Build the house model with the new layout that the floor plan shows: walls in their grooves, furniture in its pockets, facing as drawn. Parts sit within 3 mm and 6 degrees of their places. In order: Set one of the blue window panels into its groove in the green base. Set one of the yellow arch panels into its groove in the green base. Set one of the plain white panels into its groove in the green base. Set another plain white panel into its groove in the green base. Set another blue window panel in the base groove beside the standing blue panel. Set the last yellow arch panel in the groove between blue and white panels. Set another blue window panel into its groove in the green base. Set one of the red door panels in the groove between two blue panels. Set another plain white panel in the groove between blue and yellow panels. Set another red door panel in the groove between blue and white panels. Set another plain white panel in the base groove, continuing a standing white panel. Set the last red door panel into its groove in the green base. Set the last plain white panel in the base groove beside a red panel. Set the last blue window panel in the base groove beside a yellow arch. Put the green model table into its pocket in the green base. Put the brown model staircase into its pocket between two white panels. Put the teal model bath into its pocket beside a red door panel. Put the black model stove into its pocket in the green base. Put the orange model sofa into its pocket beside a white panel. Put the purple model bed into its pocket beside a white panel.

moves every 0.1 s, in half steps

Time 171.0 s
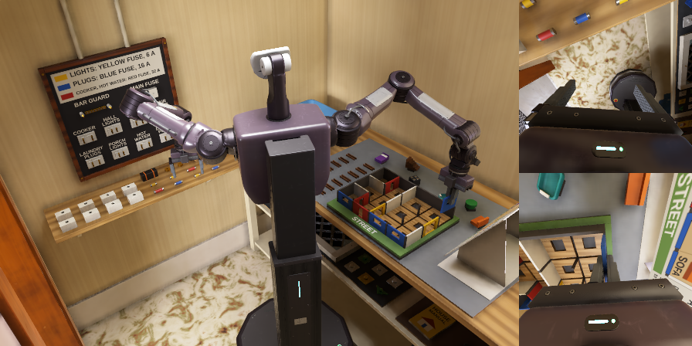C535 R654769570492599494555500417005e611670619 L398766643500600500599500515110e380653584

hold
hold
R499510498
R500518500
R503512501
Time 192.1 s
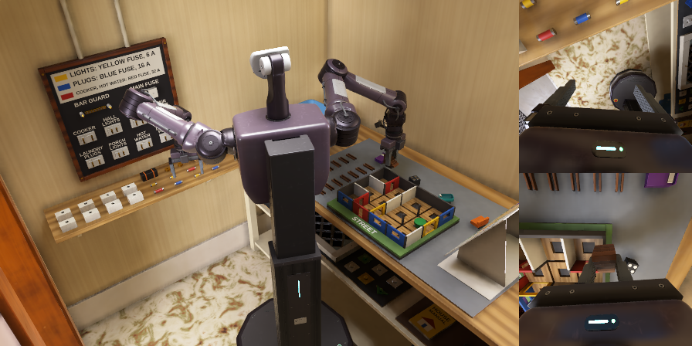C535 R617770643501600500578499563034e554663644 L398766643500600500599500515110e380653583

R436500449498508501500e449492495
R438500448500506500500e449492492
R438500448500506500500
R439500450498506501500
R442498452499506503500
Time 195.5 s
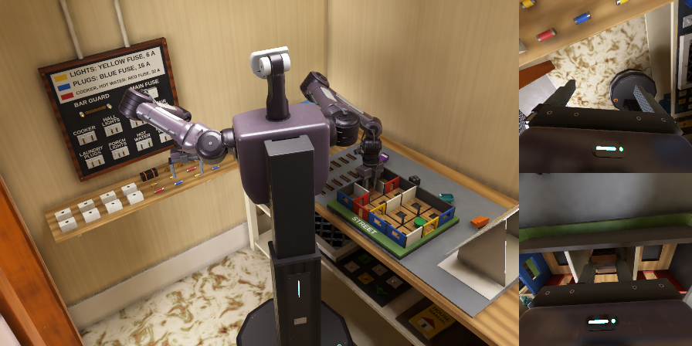C535 R592790624499600493583505555034e537674645 L398766642500600500599500515110e380653583

R503500510
R502502508503500501500
R503504505507500500500
R501510502511500498500
R501514497512500497500
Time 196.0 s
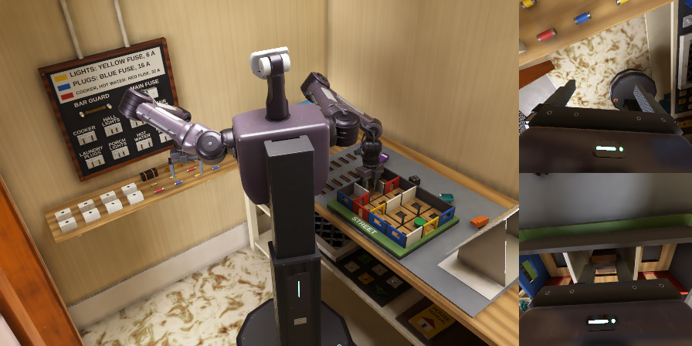C535 R592791624500600497584502555034e538675645 L398766642500600500599500515110e380653583

R501510497509500499500
R501502497504500500500
hold
hold
R502502499500500500510
R502502499500500500505
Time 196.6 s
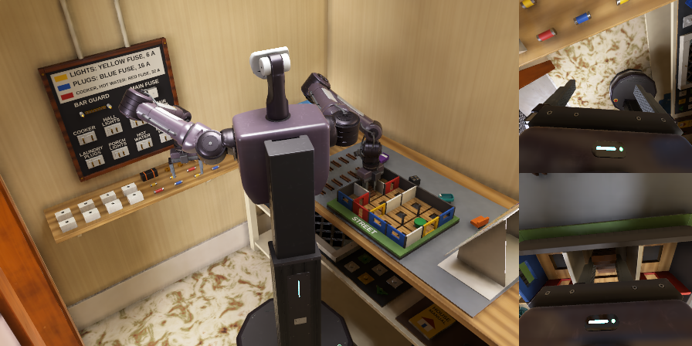C535 R592792623500600500584500555034e538676645 L398766642500600500599500515110e380653583

hold
hold
R502498499
R501488497
R501472497
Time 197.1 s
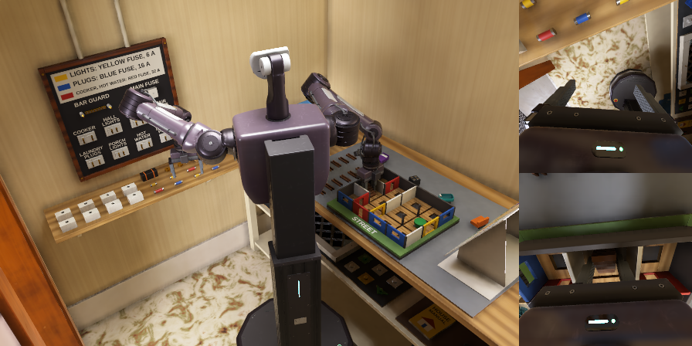C535 R592791624500600500584500555039e538675645 L398766643500600500599500515110e380653583

R502446499
R503428498
R518436494500494500500
R536456491500488500500
R564478486498480501500e559496510
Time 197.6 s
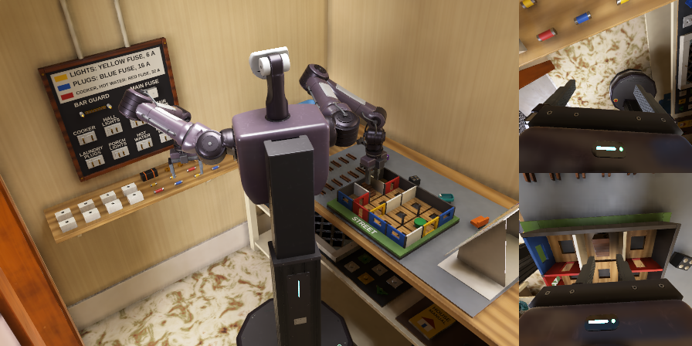C535 R595776623501600500581499559039e538666643 L397766642500600500599500515110e380653583

R585496483499472503519
R597502481501468502500
R601500479500466500500
R599500480500466500500
R596500479500466500500
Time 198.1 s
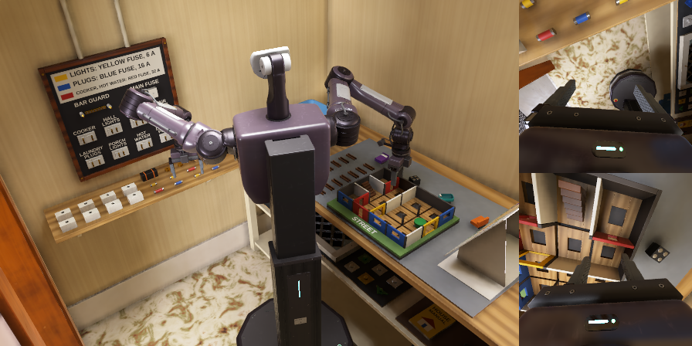C535 R621775618499600500560501580058e563672646 L398766643500600500599500515110e380653583

R599498480502466499500
R599498480502468499500
R597500481500468500500e580516475
R599504480499466498500e583500464
R596514479502466499500e587502454
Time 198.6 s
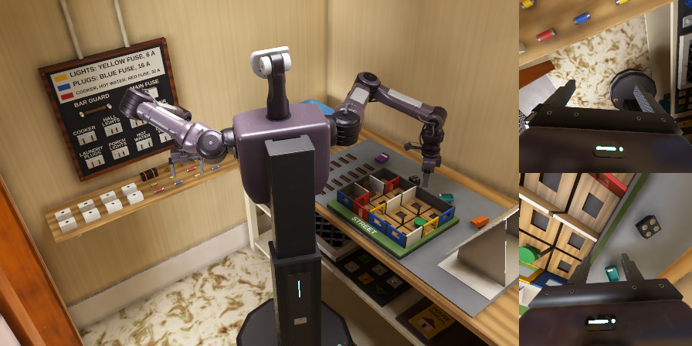C535 R649776613499600499531501595058e588676639 L398766643500600500599500515110e380653583

R593528481502468499500e580520454
R581542483501474497500
R562548487501480497500
R535536493500488500500
R512520497
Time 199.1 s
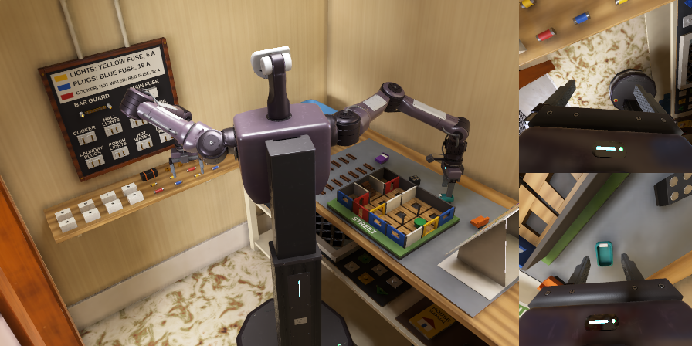C535 R669786610499600500509500600058e606684627 L398766643500600500599500515110e380653584

R501506497501498497500
hold
hold
hold
hold
hold
